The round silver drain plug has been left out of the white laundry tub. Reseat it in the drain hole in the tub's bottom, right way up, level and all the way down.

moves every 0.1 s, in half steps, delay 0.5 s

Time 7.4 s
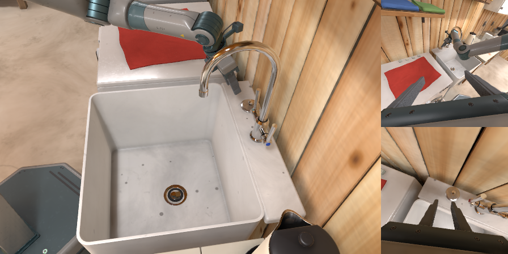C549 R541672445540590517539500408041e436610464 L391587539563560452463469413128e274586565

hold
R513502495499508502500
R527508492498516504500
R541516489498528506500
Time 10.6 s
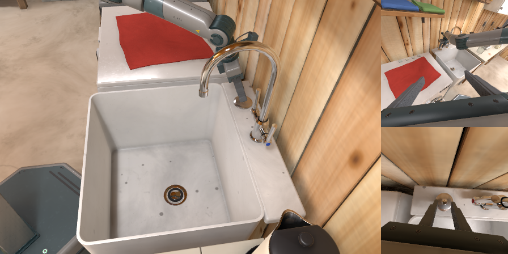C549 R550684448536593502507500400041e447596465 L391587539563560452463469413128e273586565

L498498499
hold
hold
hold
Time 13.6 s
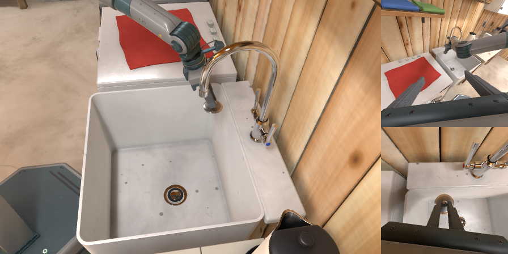C549 R521689436537593498495500400019e425601477 L391587539563560452463469413128e274586565

R451624477500508500500e476564453
R455616483e476560453
R457606488
R464588493
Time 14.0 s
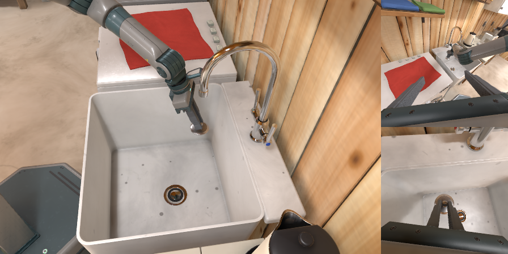C549 R512706430536593495487500401019e421609473 L391587539563560452463469413128e274586565

R468570498e496526474
R480542500e502512486
R489520500
hold
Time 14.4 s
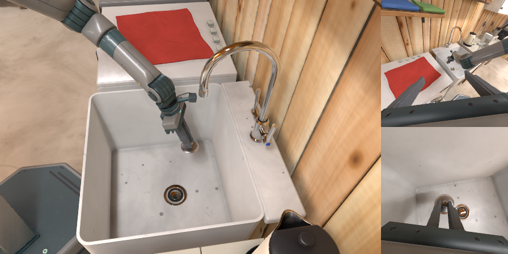C549 R504728426536593493483499402019e417620465 L391587539563560452463469413128e274586565

hold
hold
R495506481
R490516461
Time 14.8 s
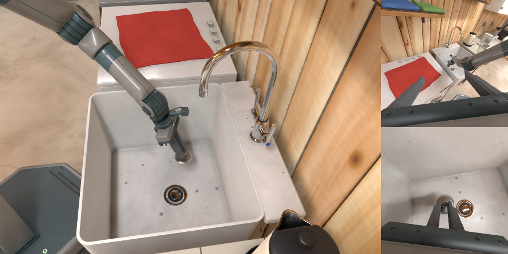C549 R499741425536593493482500402019e415626460 L391587539563560452463469413128e274586565

R485528437
R481536422
R478542408
R476546403
R478550408
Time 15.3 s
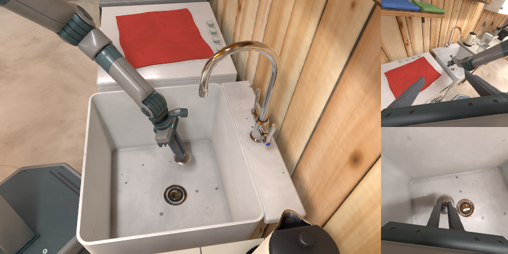C549 R499742425536593493482500402019e415626460 L391587539563560452463469413128e274586565

R481554421
R486556442
R490556463
R494550482
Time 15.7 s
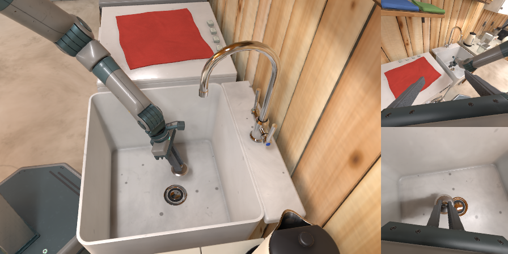C549 R496747413536593493482500402019e414632452 L391587539563560452463469413128e274586565

R497546492
R499538497
R499528497
R497516501
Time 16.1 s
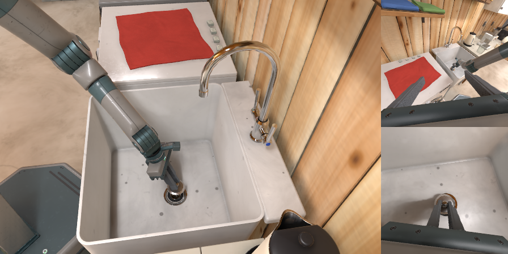C549 R493757400536593493482500402019e414639440 L391587539563560452463469413128e274586565

R497516501
hold
hold
hold
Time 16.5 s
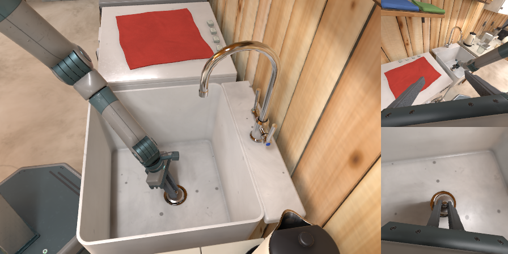C549 R492765397536593493482499402019e416642432 L391587539563560452463469413128e274586565

hold
R497504501
R497496501
R498494504
